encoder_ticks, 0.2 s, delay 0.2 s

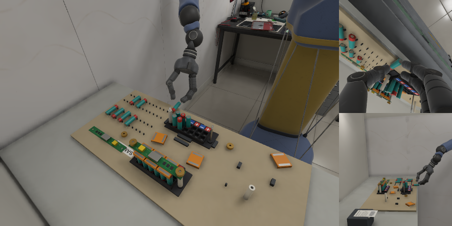R joints 101 100 -126 126 -30 -28 -26, 587 -585 57, 63 0 -78, -44 83 -35, 27, tips 0 -25 177, 15 24 178, -15 25 179. Torso joints 712. Base. Camera 1147 -312 529, -64 -37 -67, -46 88 -5
3198,3184,612,3487,1711,1731,1755,27,0,-25,177,15,24,178,-15,25,179,712,0,0,2048

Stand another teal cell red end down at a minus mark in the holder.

3064,3209,573,3497,2076,1729,1712,27,0,-25,177,15,24,178,-15,24,179,713,0,0,2048
